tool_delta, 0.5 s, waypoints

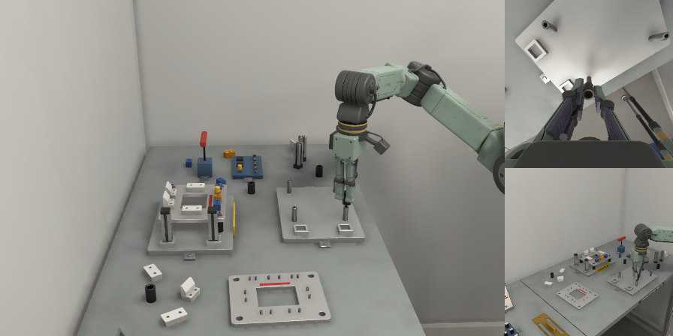R 215 579 1177, -1 100 0, 55 0 84, 17. Base. Camera 669, 0 40 92, 100 1 0

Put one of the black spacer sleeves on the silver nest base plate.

R502501504500500500483
